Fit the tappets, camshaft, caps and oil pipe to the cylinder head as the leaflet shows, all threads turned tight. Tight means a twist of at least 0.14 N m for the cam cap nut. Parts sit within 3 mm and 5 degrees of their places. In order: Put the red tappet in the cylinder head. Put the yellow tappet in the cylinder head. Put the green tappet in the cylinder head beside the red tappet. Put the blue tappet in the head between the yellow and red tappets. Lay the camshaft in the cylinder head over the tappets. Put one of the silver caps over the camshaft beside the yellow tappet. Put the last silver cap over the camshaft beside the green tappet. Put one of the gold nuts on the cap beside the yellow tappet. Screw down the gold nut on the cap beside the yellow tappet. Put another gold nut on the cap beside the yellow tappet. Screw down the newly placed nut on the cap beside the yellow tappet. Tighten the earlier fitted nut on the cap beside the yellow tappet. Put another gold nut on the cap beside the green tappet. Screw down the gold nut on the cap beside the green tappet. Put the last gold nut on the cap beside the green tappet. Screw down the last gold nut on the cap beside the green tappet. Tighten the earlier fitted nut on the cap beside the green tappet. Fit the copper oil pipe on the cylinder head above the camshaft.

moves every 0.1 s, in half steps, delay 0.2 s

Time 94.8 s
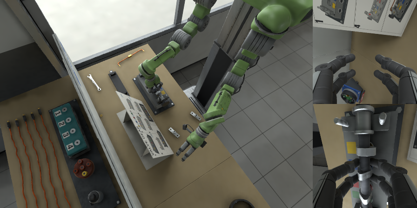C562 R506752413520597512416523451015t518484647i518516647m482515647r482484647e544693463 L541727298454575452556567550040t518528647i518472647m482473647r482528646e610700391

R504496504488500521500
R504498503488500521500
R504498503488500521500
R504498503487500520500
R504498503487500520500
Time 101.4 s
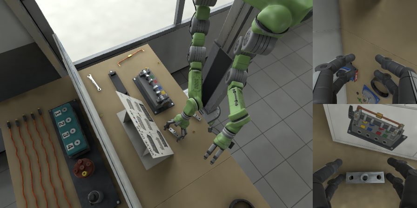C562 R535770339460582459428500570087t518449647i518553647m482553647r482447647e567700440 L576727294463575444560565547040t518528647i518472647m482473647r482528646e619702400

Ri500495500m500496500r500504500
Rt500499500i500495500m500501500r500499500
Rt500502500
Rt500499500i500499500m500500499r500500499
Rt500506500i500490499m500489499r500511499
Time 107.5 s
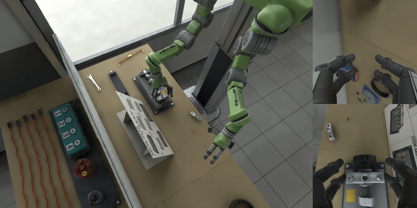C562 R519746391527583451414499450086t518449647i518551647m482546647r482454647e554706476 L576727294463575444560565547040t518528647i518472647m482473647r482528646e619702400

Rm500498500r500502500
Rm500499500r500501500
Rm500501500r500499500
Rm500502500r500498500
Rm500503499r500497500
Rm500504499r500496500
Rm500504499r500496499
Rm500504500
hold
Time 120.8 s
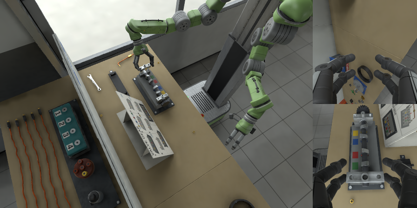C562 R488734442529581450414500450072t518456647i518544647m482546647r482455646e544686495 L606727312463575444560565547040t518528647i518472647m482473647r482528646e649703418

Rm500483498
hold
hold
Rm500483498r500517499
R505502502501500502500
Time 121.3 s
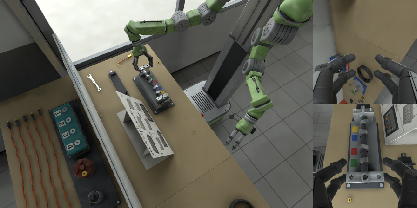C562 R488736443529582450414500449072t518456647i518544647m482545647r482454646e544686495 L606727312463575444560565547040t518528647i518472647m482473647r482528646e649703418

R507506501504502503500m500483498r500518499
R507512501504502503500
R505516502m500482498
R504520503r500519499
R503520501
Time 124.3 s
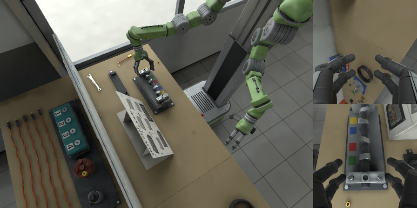C562 R489747443527583452413500450090t518447647i518553647m482551647r482449647e546691495 L606727312463575444560565547040t518528647i518472647m482473647r482528646e649703418

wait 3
R501484502
R501466502
R498452505
R498446510
R496452511
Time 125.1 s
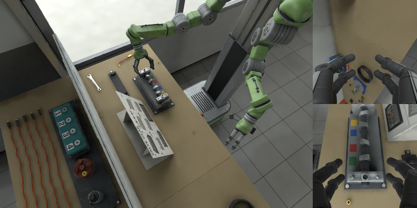C562 R488742443527583452413500450090t518447647i518553647m482552646r482447647e546690495 L606727312463575444560565547040t518528647i518472647m482473647r482528646e649703418

R498464510
R500480504
hold
R503498501
hold
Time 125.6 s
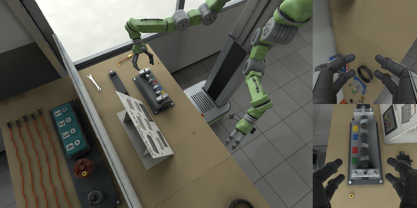C562 R487733445527583452413500450090t518447647i518553647m482552646r482447647e545685496 L606727312463575444560565547040t518528647i518472647m482473647r482528646e649703418

Rm500501500
Rt500497501i500503501m500504501r500496501
Rt500490501i500510501m500510501r500490501
Rt500483501i500517501m500516501r500483501
Rt500484499i500517499m500517499r500483499
Rt500491499
Rt500494499i500505499
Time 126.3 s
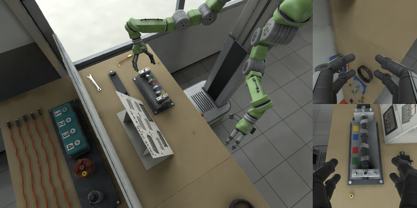C562 R488733445527583452413500450117t519434648i518566648m482566648r482434648e545685496 L606727312463575444560565547040t518528647i518472647m482473647r482528646e649703418

Rt500497500m500502500
Rt500499500
R504498503501498502500t500504500i500497500m500496500r500503500
R512492519507494510500t500510500i500491500m500490500r500509500
R522486536514490520500t500511500i500488500m500488500r500512500
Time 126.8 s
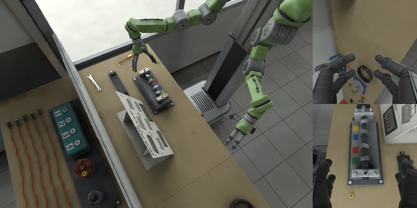C562 R488733445527583452413500450126t519426647i518574647m482574646r482426647e545685496 L606727312463575444560565547040t518528647i518472647m482473647r482528646e649703418

R537482557522484531500t500510500i500489500m500489500r500511500
R549486572530478539500t500507500i500489500m500489500r500511500
R554498582536474540500t500506500i500489500m500489500r500511500
R553516585540474540500t500505500i500489500m500489500r500511500
R551540584541474538500t500506500i500489500m500488500r500511500
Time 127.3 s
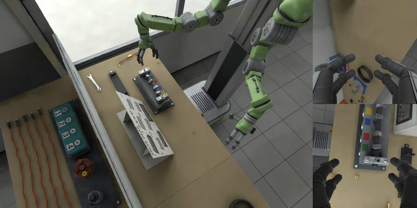C562 R495731458510595470422489438101t518441647i518558647m482557647r482443647e557690499 L606727312463575444560565547040t518528647i518472647m482473647r482528646e649703418

R549562581542474535500t500507499i500489496m500488495r500511495
R545580573539476530500t500508499i500489492m500488490r500512491
R542590566537478526500t500508500i500488487m500488485r500512486
R536590558533482522500t500509496i500488487m500489488r500511488
R528588548529484517500t500509492i500489491m500490493r500511492
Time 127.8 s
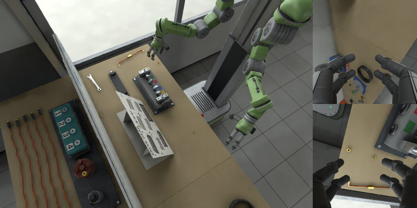C562 R506745479482598502442491419072t518451646i518539642m482538640r482462641e582708504 L606727312463575444560565547040t518528647i518472647m482473647r482528646e649703418

R517572534519490511500t500509490i500490496m500490498r500510497
R507554519t500511488i500494499m500494500r500506499
R502528508t500511491i500495500m500495500r500505500
R501510502501500502500t500509495i500495500m500496500r500505500
Rt500506498r500504500
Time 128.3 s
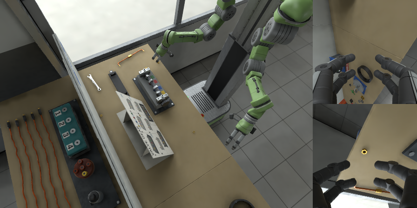C562 R510763489471594517450500413041t518467634i518525631m482524631r482476631e597718510 L606727312463575444560565547040t518528647i518472647m482473647r482528646e649703418

Rt500505500
Rt500506500
Rt500504499i500497498m500496498r500504498
Rt500501500i500499500m500499500r500501500
Rt500501499i500497499m500497499r500503499
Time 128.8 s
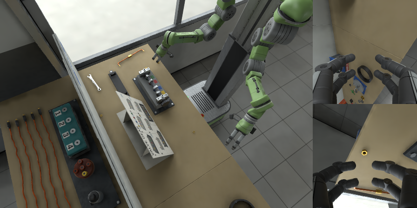C562 R510764488470594517450500413027t518478631i518520631m482520631r482480631e598718510 L606727312463575444560565547040t518528647i518472647m482473647r482528646e649703418

Rt500501500i500501501m500501501r500498501
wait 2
R502508504500510500500m500501500
R501520506500522500500
R501528506500532500500
R498532505500536500500
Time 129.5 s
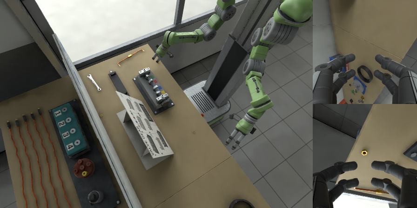C562 R510764489470594518448500414024t518480630i518520631m482519631r482480631e597718510 L606727312463575444560565547040t518528647i518472647m482473647r482528646e649703418

R499534507500534500500
R499534507500530500500
R501530506498518501500
R500522504
R502514504
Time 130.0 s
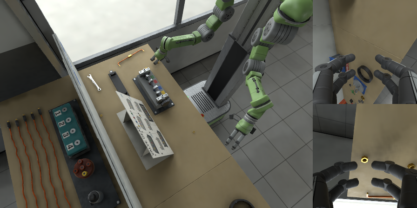C562 R510773490477594526426500433024t518480630i518520631m482520631r482480631e593719508 L606727312463575444560565547040t518528647i518472647m482473647r482528646e649703418

R501504502500500500500
hold
hold
Rt500503501i500498501m500497500r500503500
Rt500505501i500496501m500495500r500505500
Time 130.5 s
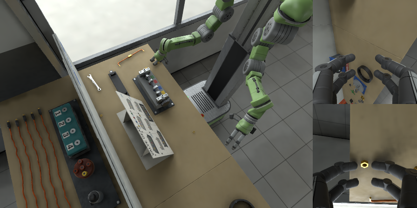C562 R510776491478594526424500435024t518480630i518519630m482520631r482480631e593719508 L606727312463575444560565547040t518528647i518472647m482473647r482528646e649703418

Ri500495500
Rt500504500i500495500m500495500r500505500
Ri500495500m500495500r500505500
Rt500502500i500495500m500495500r500505500
Rt500503501i500496501m500495500r500505500
Rt500498500i500501500m500495500r500505500
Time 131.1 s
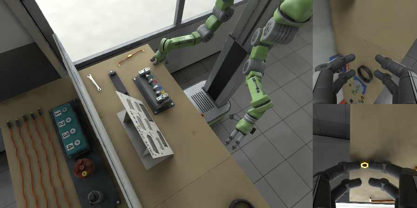C562 R510776491478594526424500435012t518486630i518514630m482513631r482486631e593719508 L606727312463575444560565547040t518528647i518472647m482473647r482528646e649703418

Rm500495500r500505500
Rm500495500r500505500
Rt500502500i500497500m500498499r500502499
Rt500505499i500493498m500496496r500504496
Rm500496496r500504496
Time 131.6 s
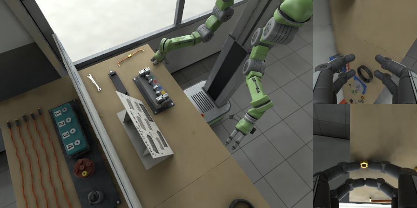C562 R510776491478594526424500435012t518485630i518513630m482507631r482493631e593719508 L606727312463575444560565547040t518528647i518472647m482473647r482528646e649703418

Rt500504499
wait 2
R501492502
R501482502
R502466499500498500500m500497499r500503499
R503456492499494498500t500502499i500497499m500498500r500502500
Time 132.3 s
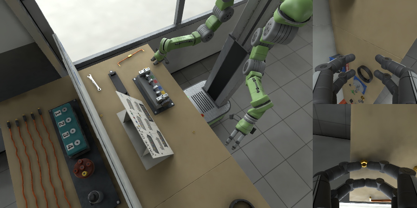C562 R510775491478594526424500435008t518487630i518511630m482506629r482494629e593719508 L606727312463575444560565547040t518528647i518472647m482473647r482528646e649703418

R505456464499478494500
R508464436498460487500m500498499r500502499
R512470416497446486500
R510468408495442485500
R512470407496440487500t500503499i500495498m500497499r500503499
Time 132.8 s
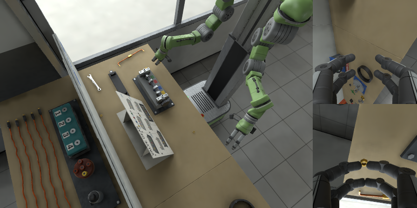C562 R511765481478595521439503421007t518487630i518511631m482506630r482493630e592717506 L606727312463575444560565547040t518528647i518472647m482473647r482528646e649703418

R513468409495440489500m500496498r500504498
R513470409493440490500t500504498i500494497
R511468410493440490500m500495498r500505498
R510468408495440494500t500505497i500493496m500495497r500505497
R512468407494440496500t500505498i500494497m500496498r500505498
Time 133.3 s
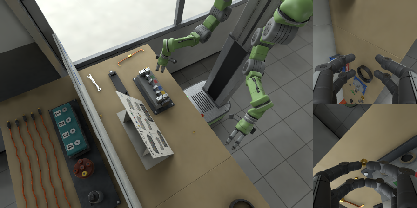C562 R514758457481598506488504401007t518487631i518511631m482506630r482494630e586714500 L606727312463575444560565547040t518528647i518472647m482473647r482528646e649703418

R512470407492440497500t500504498r500504498
R513470409490440498500
R513468409489440501500t500505497i500493496m500495497r500505497
R513468409490440503500i500494497m500496498
R513468409492440506500i500493496m500495497
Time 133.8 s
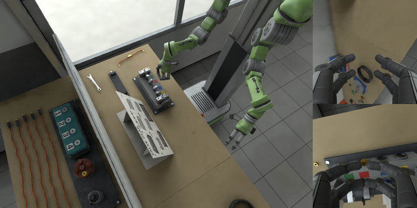C562 R518749429485598489546497411007t518488631i518511631m482506630r482494630e579709489 L606727312463575444560565547040t518528647i518472647m482473647r482528646e649703418

R513470409490440507500
R511470410489440510500
R511468410489440510500
R512470416490444512500
R511478428490452512500
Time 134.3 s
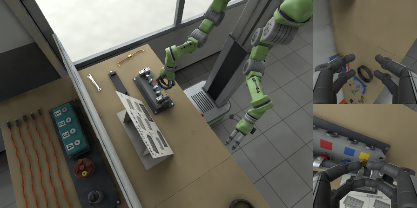C562 R520742407488596476583496444007t518488631i518511631m482506630r482494630e575706480 L606727312463575444560565547040t518528647i518472647m482473647r482528646e649703418

R507498452493466508500
R503514474496482504500
R501516493496492502500
Rt500504498i500495498m500497499r500503499
R502500504t500503498
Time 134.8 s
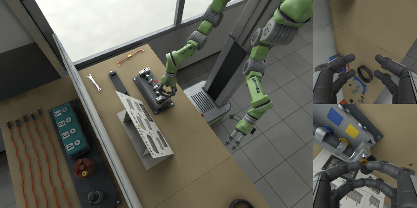C562 R522741392491594468596500472007t518488631i518511631m482506630r482494630e573703472 L606727312463575445560565547040t518528647i518472647m482473647r482528646e649703418

hold
hold
R502504504
R500510504
R500510504
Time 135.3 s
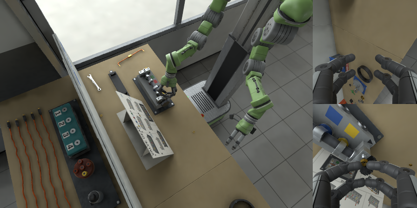C562 R523742392491594467596500473007t518488631i518511631m482506631r482494631e573704473 L606727312463575445560565547040t518528647i518472647m482473647r482528646e649703418

R500506504
R501504502
R501506502
R501506502
R502506504500504500500
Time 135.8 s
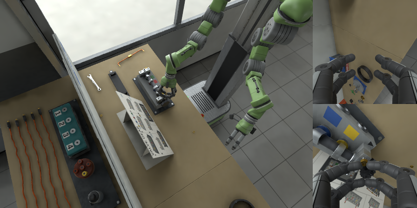C562 R522744392491594467596500473007t518488631i518511631m482506631r482494631e573704473 L606727312463575444560565547040t518528647i518472647m482473647r482528646e649703418

R500504504500516500500
R497504504500528500500
R497504504500534500500t500504498i500495497m500496498r500504498
R498504505500536500500i500494497m500496497r500504497
R498504505500538500500t500505498m500495497r500505497
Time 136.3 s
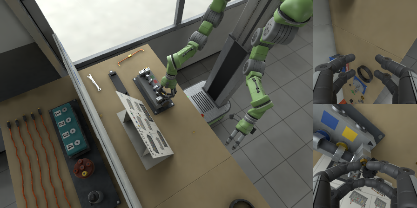C562 R522745392487594468592500461007t518487631i518510631m482506631r482494631e574704473 L606727312463575444560565547040t518528647i518472647m482473647r482528646e649703418

R498504505500538500500
R498504505500538500500
R498504505500536500500
R500504504500524500500
hold
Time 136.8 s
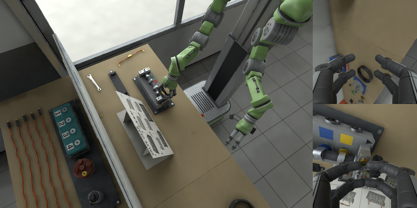C562 R520745393477594475574500433007t518487631i518510631m482506630r482494630e576704472 L606727312463575444560565547040t518528647i518472647m482473647r482528646e649703418

R502504504
hold
Rt500504498i500495498m500496498r500504498
Rt500501499i500498499m500499499r500501499
Rt500499500i500501500m500501500r500499500
Rt500498500i500502500m500501500r500499500
R502502504t500498500i500503500m500502500r500498500
Rt500497500i500503500m500503500r500497500
Rt500494501i500506500m500507500r500493500
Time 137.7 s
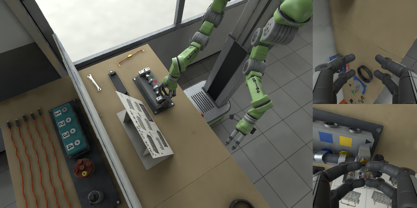C562 R520745393475594476570500428009t518486630i518511631m482507631r482493631e576704471 L606727312463575444560565547040t518528647i518472647m482473647r482528646e649703418

Rt500495500i500504500m500509500r500492500
Rt500499500i500503500m500507500
Rt500502500r500496500
hold
hold
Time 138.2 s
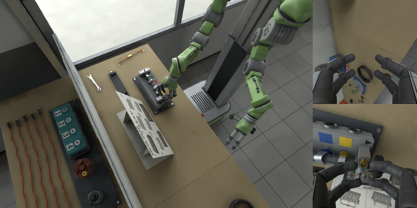C562 R520745394475594476569500428020t518480631i518517631m482515630r482485630e576704472 L606727312463575444560565547040t518528647i518472647m482473647r482528646e649703418

R494498496
R488496490
R495496485
R506498486
R515500495
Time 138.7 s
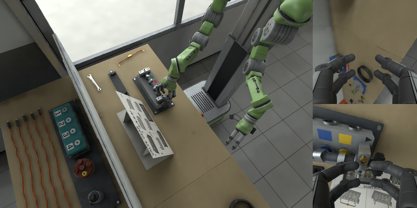C562 R519745392475594476569500428018t518483631i518517631m482517631r482483631e576703470 L606727312463575444560565547040t518528647i518472647m482473647r482528646e649703418

R521498505
R522500513t500501499
R526504516
R529504513t500505497
R524502508t500507497
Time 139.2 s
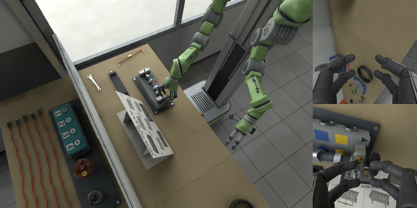C562 R522745392475594477570501428022t518479633i518517631m482517631r482483631e577703470 L605727312463575445560565547040t518528647i518472647m482473647r482528646e649703418

R500502518t500508496
R476500528t500509496
R466500521t500503499
R474498506t500499501
R480498496t500497502
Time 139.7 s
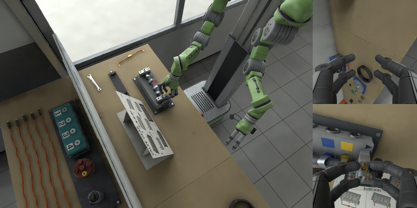C562 R521745396475594476570500428015t518486629i518517631m482517631r482483631e577705474 L606727312463575445560565548040t518528647i518472647m482473647r482528646e650703418

R482498495
R482500495i500497499
R485502492i500496499
R503502483i500495499
R525502474
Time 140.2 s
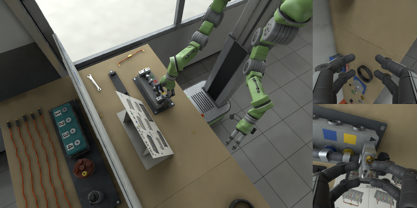C562 R517745394476594476569500428021t518483631i518520631m482517631r482483631e575703472 L606727312463575444560565547040t518528647i518472647m482473647r482528646e650703418

R534500483i500499500
R529496499i500501500
R524498513
R526502516t500503498
R528504511t501505497
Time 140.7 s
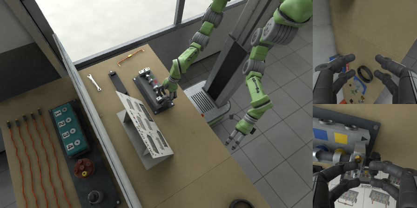C562 R521744391475594476569500428021t518480633i518516631m482517631r482483631e576703470 L606727312463575445560565547040t518528647i518472647m482473647r482528646e649703418

R521504507t501507496
R500502518t501508496
R477500529t500509496
R469500522t500502499
R474500506t499498501
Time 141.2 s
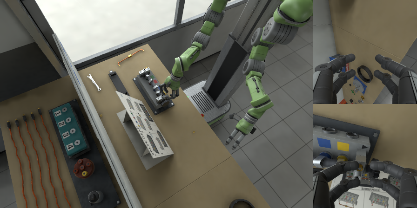C562 R523745395475594476570500428017t519484629i518517631m482517631r482483631e579705473 L606727312463575444560565547040t518528647i518472647m482473647r482528646e649703418

R480498496
R479498495
R481498494t500499501i500497499
R485500492i500495499
R505502482
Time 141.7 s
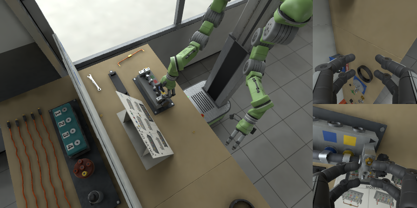C562 R518745395475594476570500428021t518483630i518520631m482517631r482483631e575704472 L606727312463575444560565547040t518528647i518472647m482473647r482528646e650703418

R525502474i500496499
R532498484i500499500
R530496501i500501500
R524496513
R525502514t500503498
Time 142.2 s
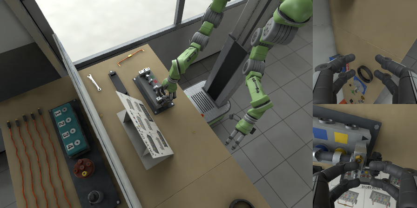C562 R521745391475594476569500428020t518480632i518516630m482517631r482483631e576703470 L606727312463575445560565547040t518528647i518472647m482473647r482528646e649703418

R526504512t500506497
R521502507t500507497
R500502518t501508496
R478502529t501509496
R469500522t500504498
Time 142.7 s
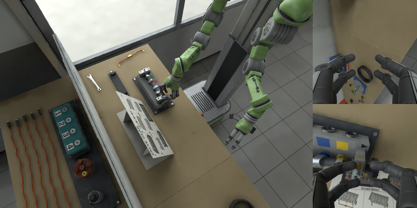C562 R524745394475594476570501428022t518479632i518517630m482517631r482483631e579704472 L606727312463575444560565547040t518528647i518472647m482473647r482528646e649703418

R474500506t500499501
R480498496t500497502
R480498496
R481500494
R485500492i500495499
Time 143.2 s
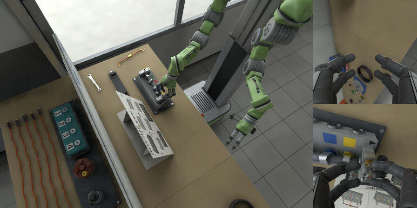C562 R518745395476594476570500428020t519484630i518520631m482517631r482483631e576704473 L606727312463575444560565547040t518528647i518472647m482473647r482528646e650703418

R505502482
R525500474i500496499
R532498484i500499500
R529496499
R524498513i500501500
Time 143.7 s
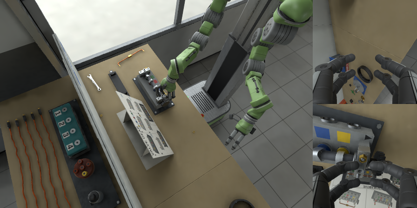C562 R519746391475594477569500428017t519483631i518516630m482517631r482483631e575702470 L606727312463575445560565547040t518528647i518472647m482473647r482528646e649703418

R526504516
R528502511t500506497
R523502506t499507497
R506500513t499508496
R488500521t499508496
